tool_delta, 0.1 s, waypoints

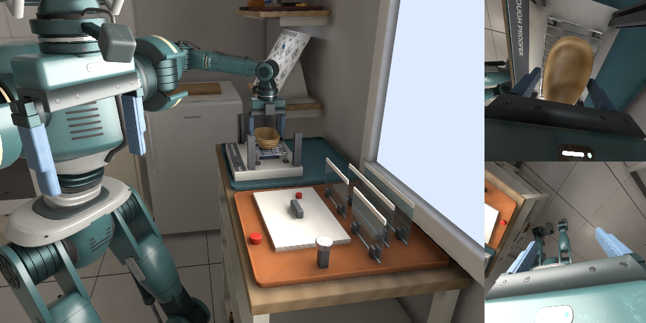R -167 159 370, 0 100 0, -49 0 -87, 110. L 75 394 1125, 0 100 0, 99 0 15, 90. Base. Camera 501, -1 40 92, 100 2 0

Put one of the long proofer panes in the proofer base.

L499501482499500499500 B500499500
